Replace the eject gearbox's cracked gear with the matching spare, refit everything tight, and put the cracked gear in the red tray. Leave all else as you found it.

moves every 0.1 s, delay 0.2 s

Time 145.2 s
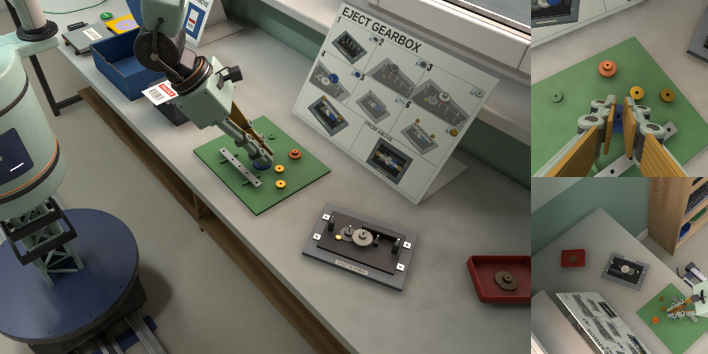C546 R497678441556583498497500400011e471492442

R501477499
R503473497500501501500
R511468488500503501500
R519468479500505500500
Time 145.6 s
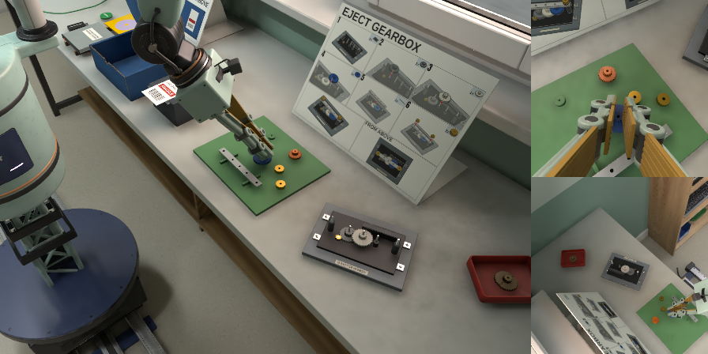C546 R498671441556583498496500400011e464482442

R528478470500507500500
R533490465500508500500
R536497462499509499500
R536498461499509499500
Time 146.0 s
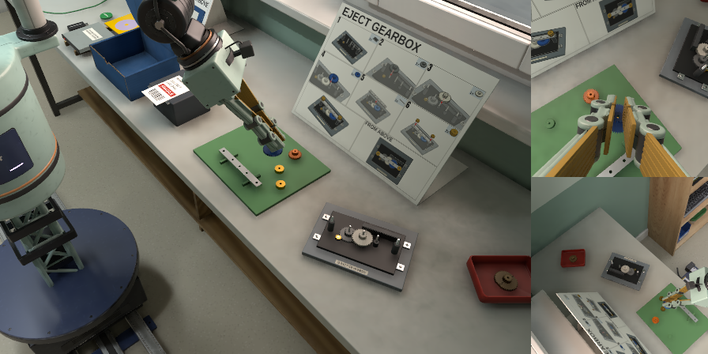C546 R507660431555583494488501401011e455471435

R536499462499509499500
R536500462499508499500
R536500462498508499500
R535500462498508499500
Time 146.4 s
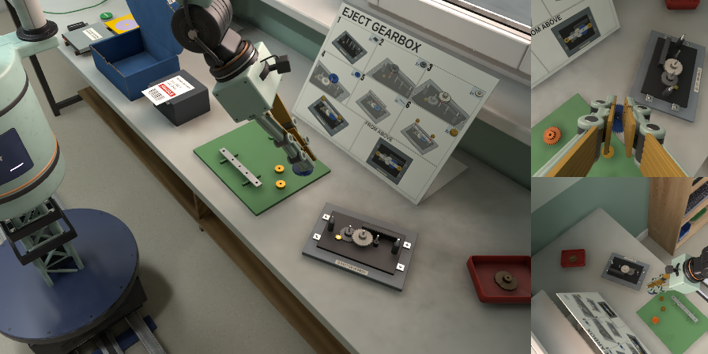C546 R523659414554584488476501403011e455473427

R536501461499508499500
R536501461499507498500
R535501463499506498500
R533502465498506498500
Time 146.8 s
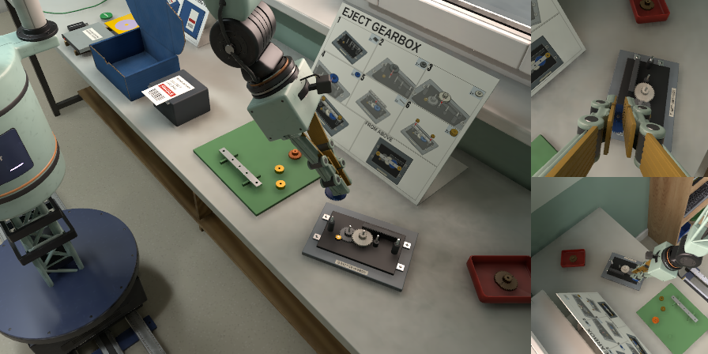C546 R539659397552584482466501406011e458478420

R527506471498505499500
R519511479
R511512489499501498500
R504511496499501498500
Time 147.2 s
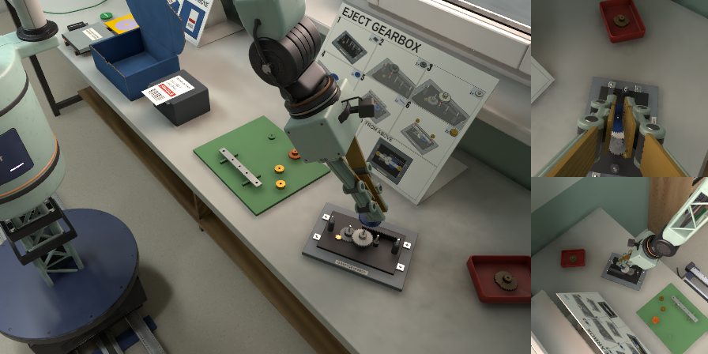C546 R552661383550584478459500409011e462484414

R500507500
R500505501
hold
hold
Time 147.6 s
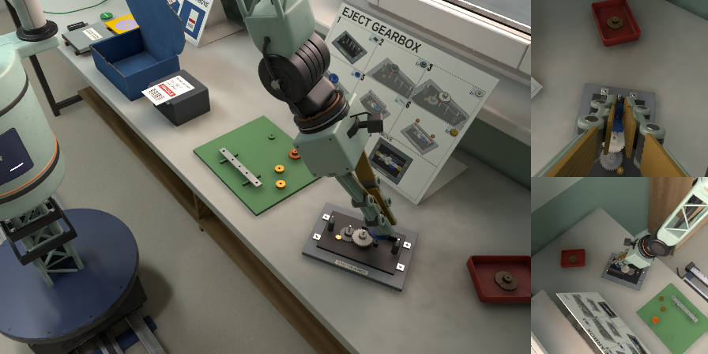C546 R554665381551583476458500409011e464487413

hold
R500501500
R500503500
R500504500
R500504500
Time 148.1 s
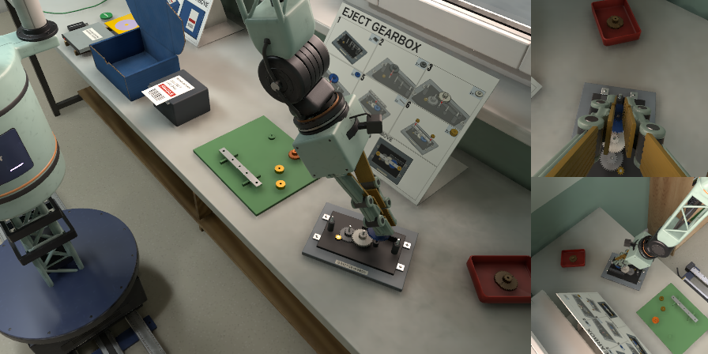C546 R554665381551583476458500409011e464488413

R500504501
R500504501
R500504500
R500503500
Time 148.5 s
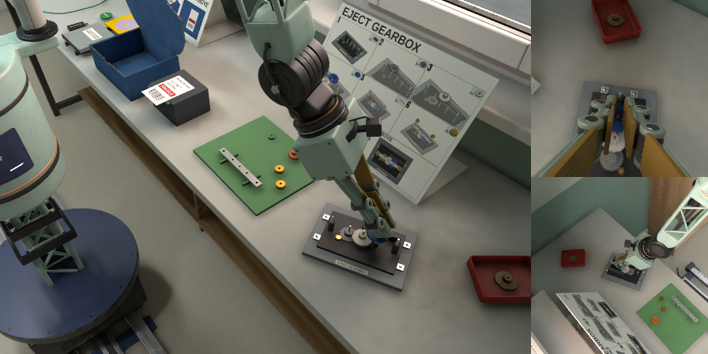C546 R554667382551583476458500409011e465489413

R500504500
R500505500
R499507500
R499506500
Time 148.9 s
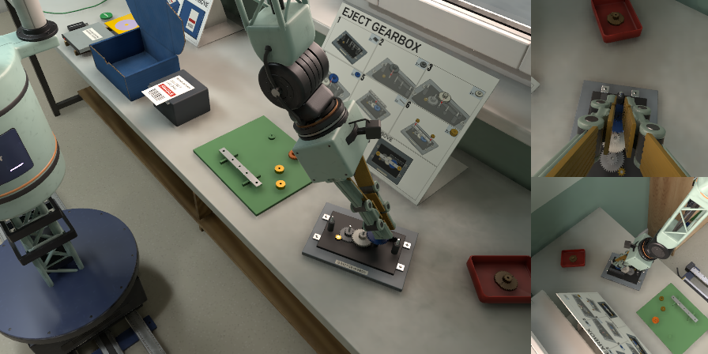C546 R554668381551582476458500409011e466490413

R499505501
R499505501
R499506500
R500506500
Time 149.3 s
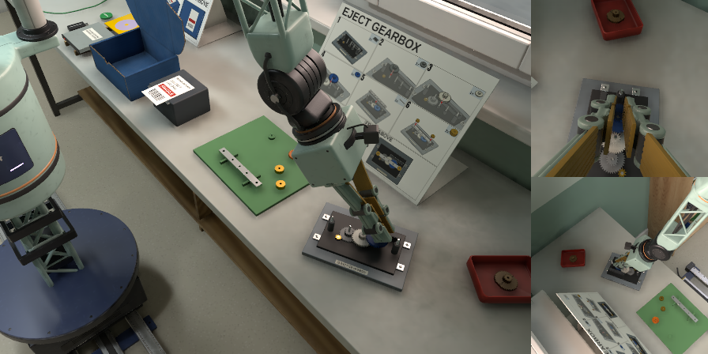C546 R554671382552582476458500409011e467492413

R500504500
hold
R499501500
hold
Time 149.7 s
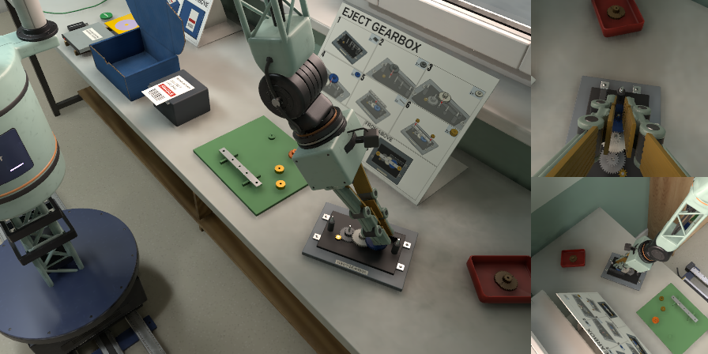C546 R554672381551583476458500409011e468493413

hold
R500500500
R500500500500500500500
hold
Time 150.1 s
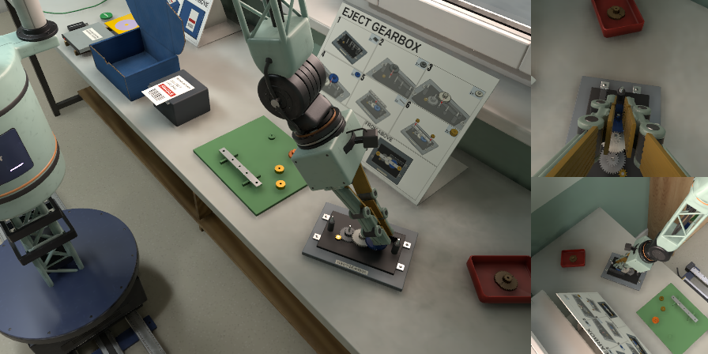C546 R554672381551583476458500409011e468493413

hold
R500500500500500500510
R500500500500500500506
hold
hold
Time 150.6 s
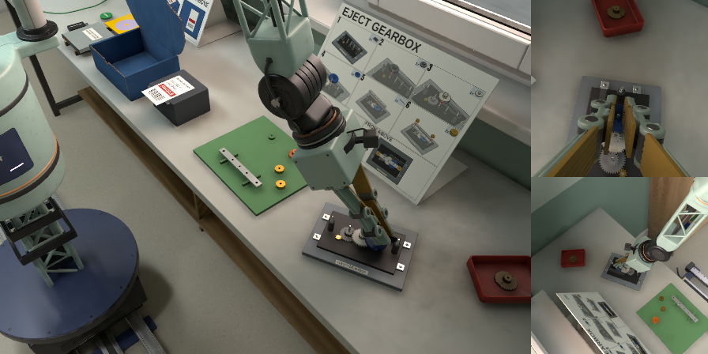C546 R554672381552582476458500409011e468493412

hold
hold
hold
hold
R500497500
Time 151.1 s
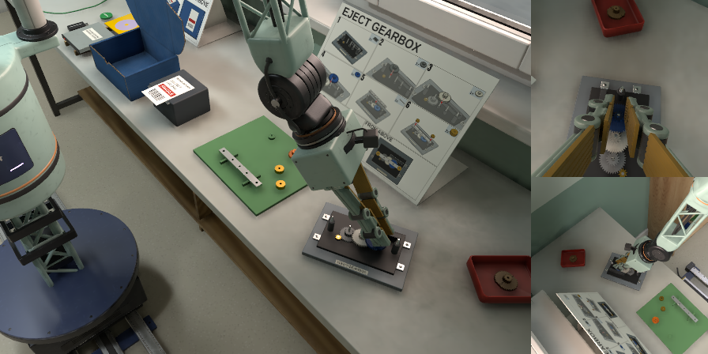C546 R554672381552582476458500409017e468493413

R500491500500500501500
R498483501
R494475505501501500500
R486472511502502499503
R473479520505504498500
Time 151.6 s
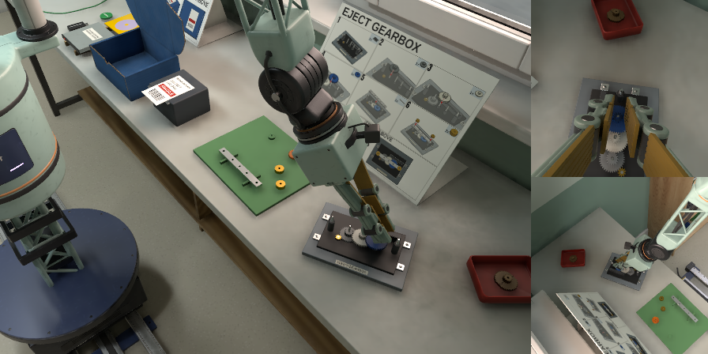C546 R553667382551583476458500409017e464487414

R463488528507506497504
R459496531508507497500
R458500532509508498503
R457502532509508498500
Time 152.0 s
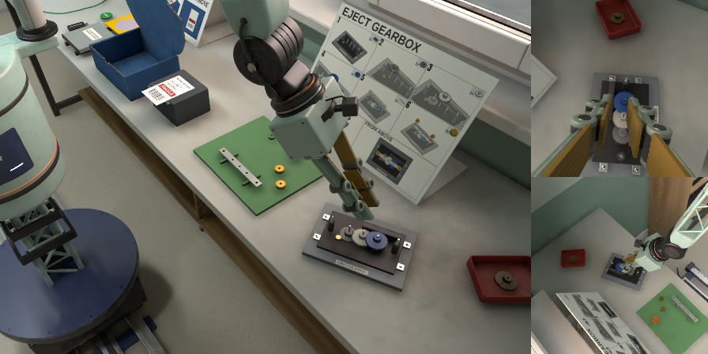C546 R540659391553582479452509413023e457477419

R457502533509507498500
R457501533510507499500
R458501532510507499500
R457502533510506500500
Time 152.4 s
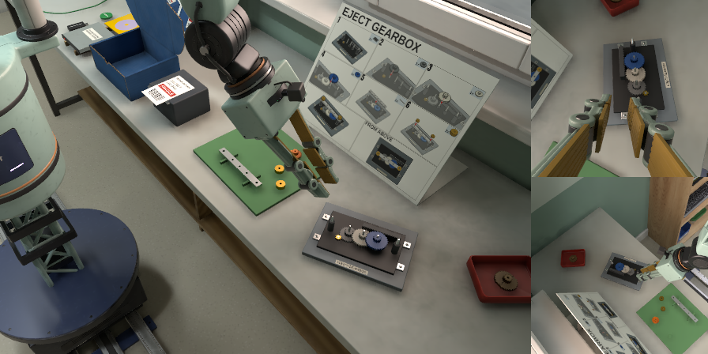C546 R522659405555582483443522421026e455473425

R459502531511506503500
R465500527511506509500
R471500525510505514500
R474500523509504518500
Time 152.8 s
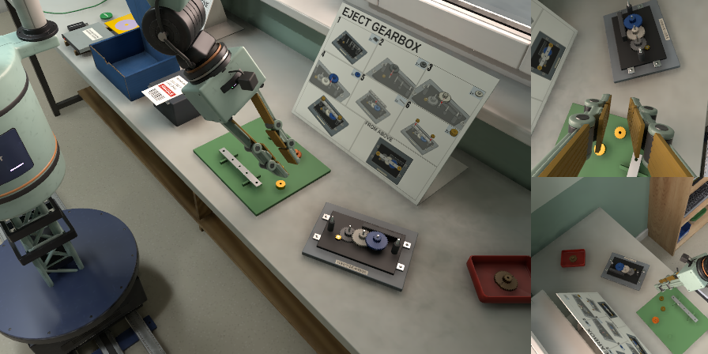C546 R504659419553584489435532431026e452469430

R476500520507503520500
R476501520506502521500
R478504520505500520500
R481511517503499519500
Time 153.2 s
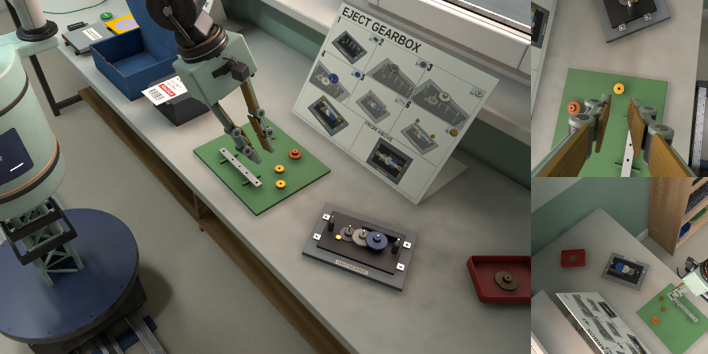C546 R493659428531595495424522438026e445462435

R484519515502500517500
R489525513501500514500
R493525508501500509500
R497519502501500505500
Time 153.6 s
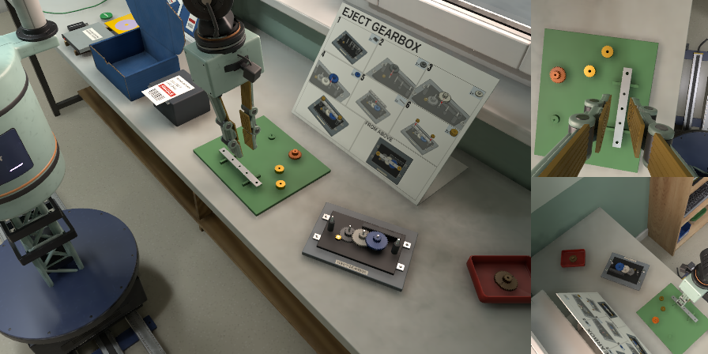C546 R485665435506600499421504439026e451467439

R499511500
R500505500
hold
R500501500
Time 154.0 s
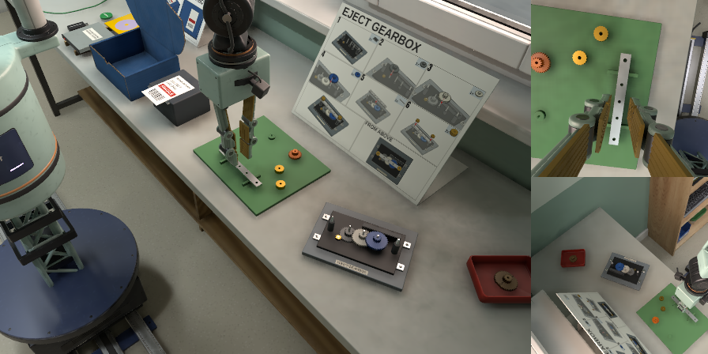C546 R484672436500600500421500439026e456473439

hold
R500501500
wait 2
R500504500
R500507500
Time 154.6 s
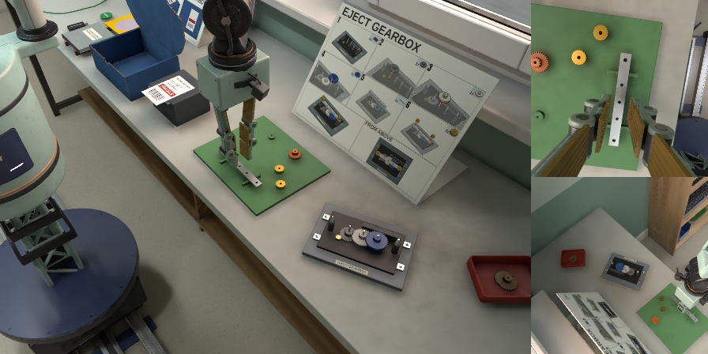C546 R484672436500600500421500439026e456473438

R500510500
R499510500
R500512500
R500511500
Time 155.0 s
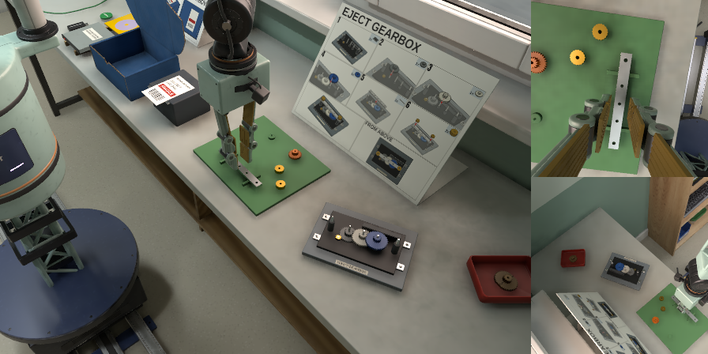C546 R484675436500600500421500439026e459476438

R500507500
hold
hold
R500500500500500500484
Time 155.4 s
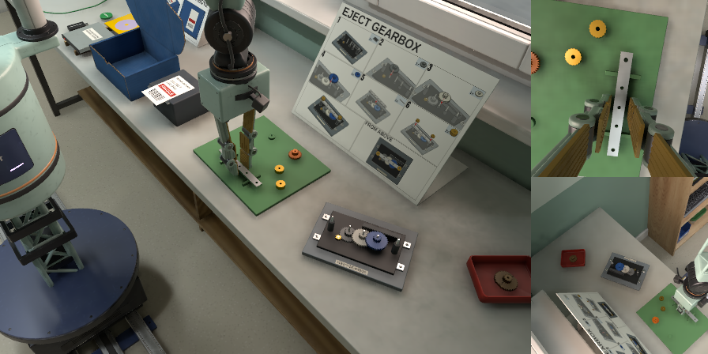C546 R484679436500600500421500439026e461479438

hold
hold
hold
hold
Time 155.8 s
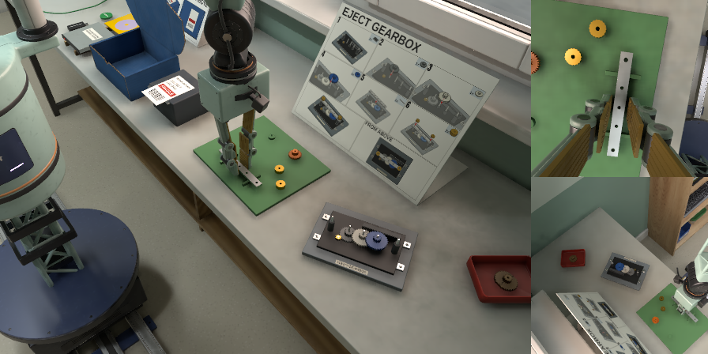C546 R484679436500600500421500439016e461479438

hold
R500500500500500500494
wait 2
R500493500
R500486500
R500478500500500498500
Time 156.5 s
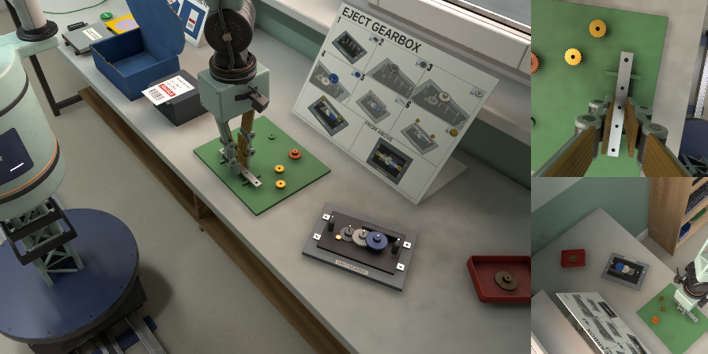C546 R484678436500600500421500439015e461478438

R500474499500500496500
R500467498500499491500
R501464497499499486500
R503465495498499483500
